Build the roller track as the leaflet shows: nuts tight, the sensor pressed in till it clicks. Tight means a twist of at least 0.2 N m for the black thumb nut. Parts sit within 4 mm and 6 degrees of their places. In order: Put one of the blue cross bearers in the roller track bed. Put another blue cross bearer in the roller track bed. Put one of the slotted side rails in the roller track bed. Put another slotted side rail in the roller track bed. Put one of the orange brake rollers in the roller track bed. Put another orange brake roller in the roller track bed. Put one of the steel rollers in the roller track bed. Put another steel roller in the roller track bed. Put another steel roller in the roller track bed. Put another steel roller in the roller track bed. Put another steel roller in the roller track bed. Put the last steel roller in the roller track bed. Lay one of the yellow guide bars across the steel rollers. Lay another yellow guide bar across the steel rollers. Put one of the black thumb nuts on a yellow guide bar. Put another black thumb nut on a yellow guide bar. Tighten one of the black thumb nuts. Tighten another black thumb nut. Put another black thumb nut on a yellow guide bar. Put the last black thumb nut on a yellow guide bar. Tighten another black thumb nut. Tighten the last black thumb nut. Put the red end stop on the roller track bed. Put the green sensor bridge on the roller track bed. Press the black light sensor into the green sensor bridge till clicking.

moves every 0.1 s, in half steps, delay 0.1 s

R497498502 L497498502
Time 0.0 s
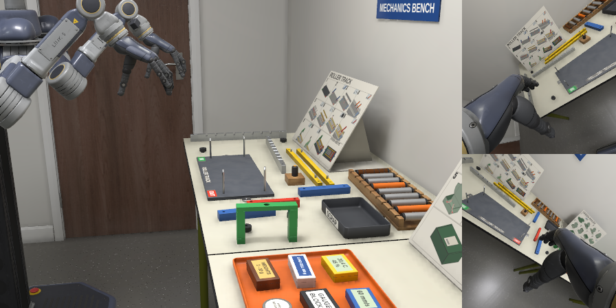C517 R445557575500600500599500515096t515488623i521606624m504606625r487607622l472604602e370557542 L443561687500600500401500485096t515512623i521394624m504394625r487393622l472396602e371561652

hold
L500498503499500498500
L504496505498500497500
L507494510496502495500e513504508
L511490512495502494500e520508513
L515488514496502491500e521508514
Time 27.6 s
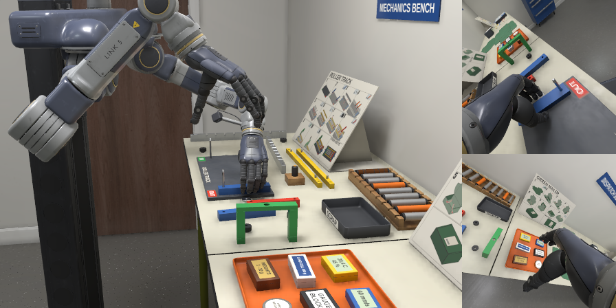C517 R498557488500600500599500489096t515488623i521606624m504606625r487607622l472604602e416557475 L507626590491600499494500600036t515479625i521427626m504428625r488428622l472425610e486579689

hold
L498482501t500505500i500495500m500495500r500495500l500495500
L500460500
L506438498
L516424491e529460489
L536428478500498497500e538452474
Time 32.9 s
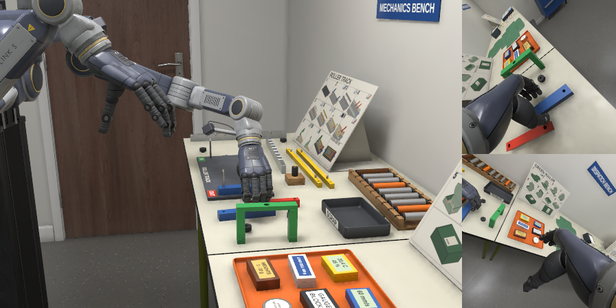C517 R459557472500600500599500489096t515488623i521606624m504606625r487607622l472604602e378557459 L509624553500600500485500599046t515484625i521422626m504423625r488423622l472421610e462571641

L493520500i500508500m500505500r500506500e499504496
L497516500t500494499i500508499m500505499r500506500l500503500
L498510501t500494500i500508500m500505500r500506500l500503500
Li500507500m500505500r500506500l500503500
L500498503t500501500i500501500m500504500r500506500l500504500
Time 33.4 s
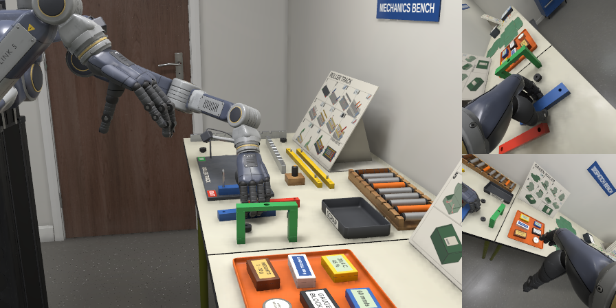C517 R459557472500600500599500489096t515488623i521606624m504606625r487607622l472604602e378557459 L508629552500600500485500599025t515474625i521434626m504431625r488433622l473426610e461572641

Lm500505500r500506500
Lm500505500r500506500l500504500
Lm500505500r500506499l500505500
Lm500505500r500501499l500505500
Lm500505500l500506500
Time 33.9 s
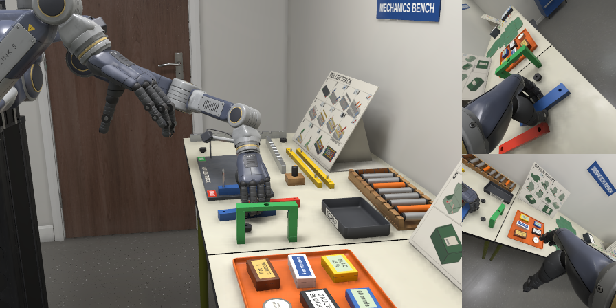C517 R459557472500600500599500489096t515488623i521606624m504606625r487607622l472604602e378557459 L508628552500600500485500599024t515476625i521435626m504438625r487441622l473432610e461572641

Lt500494499i500503499m500501499r500501500l500508500
Lt500485497i500507498m500502498r500501500
L498496504t501478494i500511497m500504498r500502499
L497478502t501477493i500511496m500506497r500504499
L498456504i499513496m500508497l500502500
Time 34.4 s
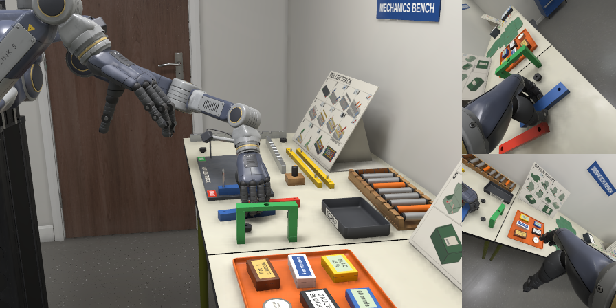C517 R459557472500600500599500489096t515488623i521606624m504606625r487607622l472604602e378557459 L508628552500600500485500599021t516473624i521436625m504438625r487440622l473440610e461571641

L496432518r501503499
L493418538r501504499e510466540
L492422563500502500500i500513496e503468560
L489438586e491482572
L488454598500502500500e481492579
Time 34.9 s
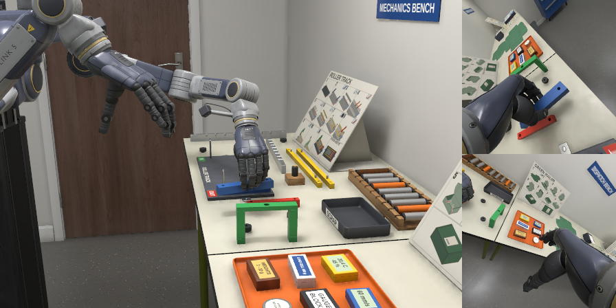C517 R459557472500600501599500489096t515488623i521606624m504606625r487607622l472604602e378557459 L507609563501600500486500599020t516473624i520437625m503439625r488442622l473442610e462565655

L488468604e474498579
L487478607501502502500e466506575
L485484608e461508571
L487490610500504500500e457508569
L487494610t499478493e455508563
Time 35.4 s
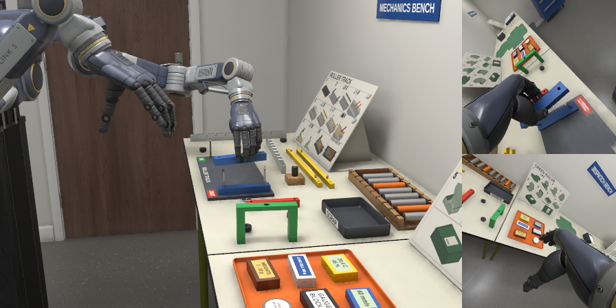C517 R459557472500600501599500489096t515488623i521606624m504606625r487607622l472604602e378558459 L503602592501600500487500599020t517473624i521437625m503439625r488442622l473442610e451566677

L487498610500502503500e452512556
L487500610500502503500e451508551
L487502610e450506547
L485502608501502502500e451506541
L485502608e453502537
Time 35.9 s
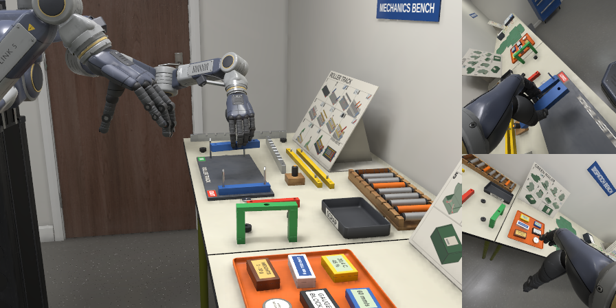C517 R459557472500600500599500489096t515488623i521606624m504606625r487607622l472604602e378557459 L500602622500600499489501599020t516473624i521437625m503439625r488442622l473442610e437568691

L487502610500502500500e455500533
L485502608500502500500e459500528
L485502608e463496525
L487502607501502502500e468492521
L487502607t498478493m501507497r500504498e476488518
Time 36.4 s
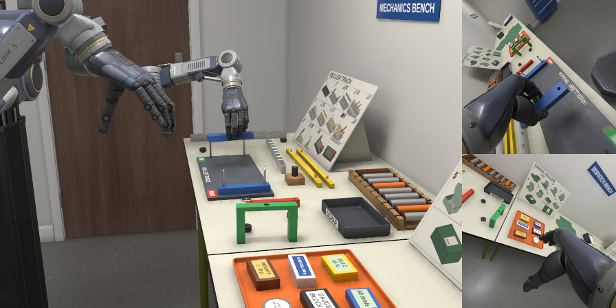C517 R459557472500600500599500489096t515488623i521606624m504606625r487607622l472604602e378557459 L496603652500600499491501600020t516473624i521437625m503439625r488442622l473442610e425568700

L488502601502502499500e479488516
L488502591502502499500e484488512
L490510564
L495516536
L498510514
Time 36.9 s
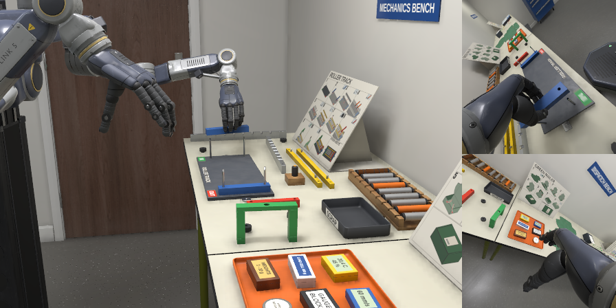C517 R459557472500600500599500489096t515488623i521606624m504606625r487607622l472604602e378557459 L494605675501600499492501600020t516473624i521437625m504439625r487442621l473442610e420566702

hold
hold
hold
L497500500
hold
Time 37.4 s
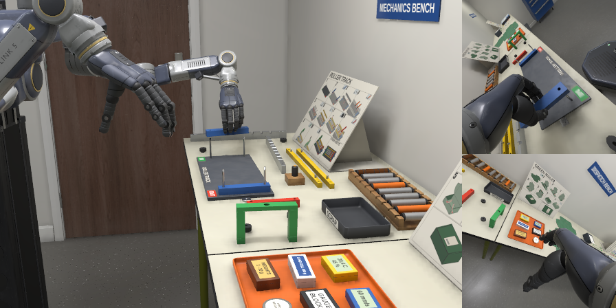C517 R459557472500600500599500489096t515488623i521606624m504606625r487607622l472604602e378557459 L494606676501600500492500600020t516473624i521437625m504439625r487442621l473442610e420567702

hold
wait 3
L498498497
hold
Lt497478493r501503499
hold
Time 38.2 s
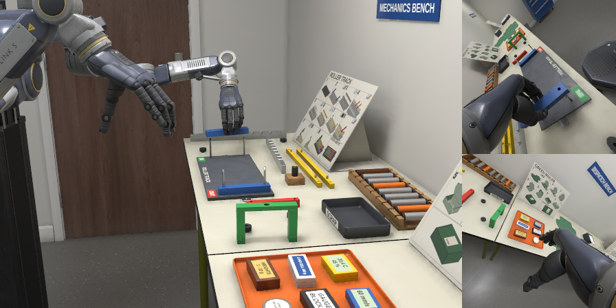C517 R459557472500600500599500489096t515488623i521606624m504606625r487607622l472604602e378557459 L494606676500600500492500600020t516473624i521437625m504439625r487442621l473442610e420567702

hold
L497502500498508501500
L497506500497514502500
L500504500498510501500
L500502500500506500500
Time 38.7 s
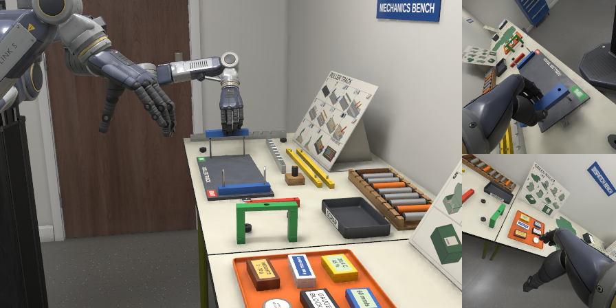C517 R459557472500600500599500489096t515488623i521606624m504606625r487607622l472604602e378557459 L494607676499600498499502600020t515474624i521437625m504439625r488441622l473442610e423566701

L497502500500504500500
L497504500
L497504500
L499504498
L500504500t499478493i500512496
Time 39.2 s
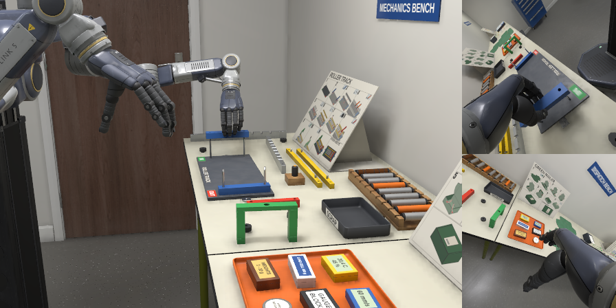C517 R459557472500600500599500489096t515488623i521606624m504606625r487607622l472604602e378557459 L494608676499600498501502600020t515474624i521437625m504439625r488441622l473442610e423567701

L498504501
hold
L498502501
hold
hold
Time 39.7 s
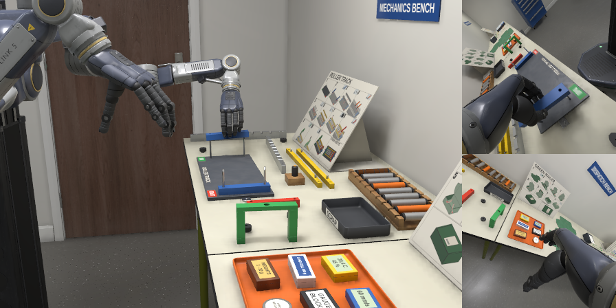C517 R459557472500600500599500489096t515488623i521606624m504606625r487607622l472604602e378557459 L494609676499600498501502600020t515474624i521437625m504439625r488441622l473442610e423567701

hold
L497498500500500497500
L497496500
L497496500500498497500
L496496501500496497500
L496498501500496500500
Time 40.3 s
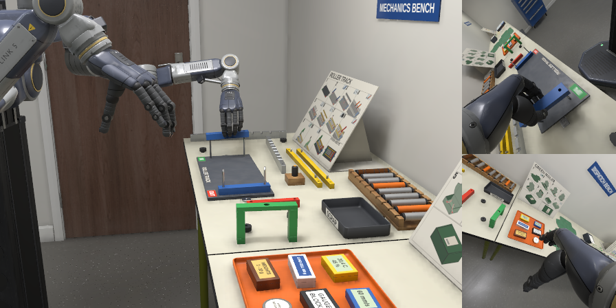C517 R459557472500600500599500489096t515488623i521606624m504606625r487607622l472604602e378557459 L494609676502600499500501600020t515474624i521437625m504439625r488441622l473442610e421568701

L496498501500496500500t500478493
hold
hold
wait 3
L497498500500500497500
L497496500
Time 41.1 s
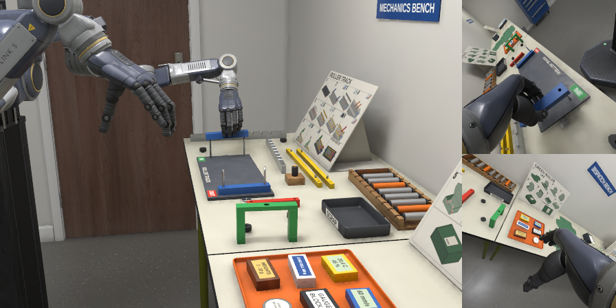C517 R459557472500600500599500489096t515488623i521606624m504606625r487607622l472604602e378557459 L493609676502600499497501600020t515474624i521437625m504439625r488441622l473442610e420568702

hold
hold
L500500500
L500500500500500503500
L500500500t501478493
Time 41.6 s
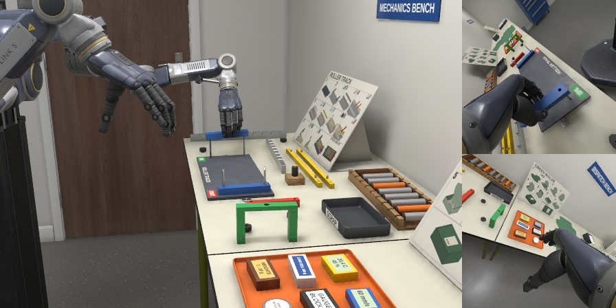C517 R459557472500600500599500489096t515488623i521606624m504606625r487607622l472604602e378557459 L493608676503600499497501600020t515474624i521437625m504439625r488441622l473442610e421568701

L500500500501500504500
L500502500499500506500
L498502501
hold
hold
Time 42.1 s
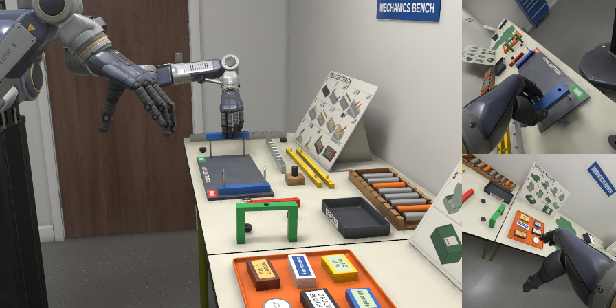C517 R459557472500600500599500489096t515488623i521606624m504606625r487607622l472604602e378557459 L494609676499600499497501600020t516474624i521437625m504439625r488441622l473442610e422568701

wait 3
L500500500
L500502500
L497504500500502500500e501494502
L497506500
L498510501
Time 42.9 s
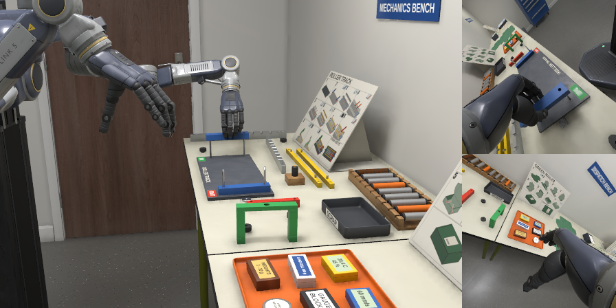C517 R459557472500600500599500489096t515488623i521606624m504606625r487607622l472604602e378557459 L494610676499600499498501600020t516474624i521437625m504439625r488441622l473442610e422567701

L497512500
L497508500
hold
hold
hold
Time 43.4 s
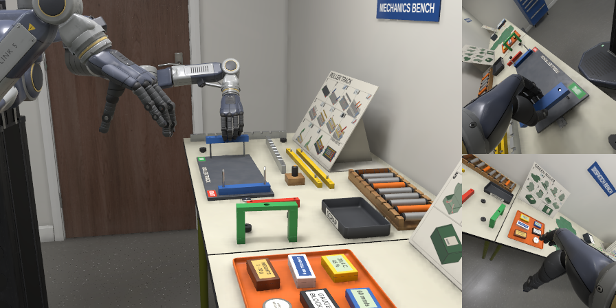C517 R459557472500600500599500489096t515488623i521606624m504606625r487607622l472604602e378557459 L494612676499600499498501600020t516474624i521437625m504439625r488441622l473442610e422568701

Lr500505498
hold
hold
L499510498
L499524498
L498534501
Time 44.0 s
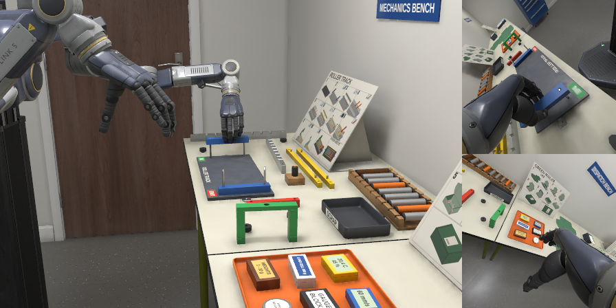C517 R459557472500600500599500489096t515488623i521606624m504606625r487607622l472604602e378557459 L494615676499600499498501600020t516474624i521437625m504439625r487441621l473442610e422570700

L498538501
L497538500
L497534500
L497526500
L497516500
